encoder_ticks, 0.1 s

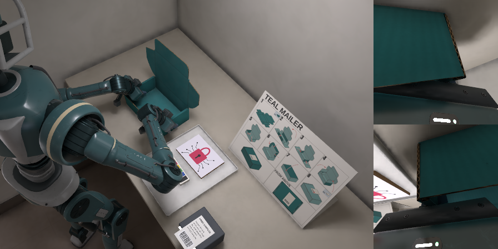R joints 25 43 -57 107 10 -75 76, 460 -234 30, 53 -17 -83, 30 95 -1, 9. L joints 26 -2 -47 77 -12 -71 26, 538 2 31, 62 3 -78, 29 92 27, 26. Torso joints 479. Base. Camera -225 -775 1234, 48 33 -81, 55 -83 -2
2327,2533,1397,3266,2165,1194,2907,9,2342,2030,1517,2919,1908,1242,2349,26,479,0,0,2048

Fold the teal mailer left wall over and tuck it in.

2325,2531,1393,3258,2156,1203,2909,4,2342,2018,1508,2874,1893,1261,2366,22,477,0,0,2048
